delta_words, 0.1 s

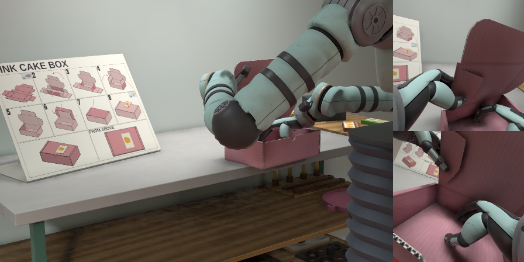R 184 369 1559, -42 86 -29, -68 -9 73, 41, tips 15 15 104, 18 69 105, 4 68 104. L 102 267 1548, 63 57 52, 64 0 -77, 4, tips 11 -33 103, 18 -49 104, 4 -50 105. Base. Camera 385, 0 20 98, 100 2 0

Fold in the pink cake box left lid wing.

R left 1 down 7 tipaway 0 open 6t497495501i500500500m499502501 L right 2 down 1 away 5 tipaway 0 close 4t501496499i500503499m500502499 B500500500
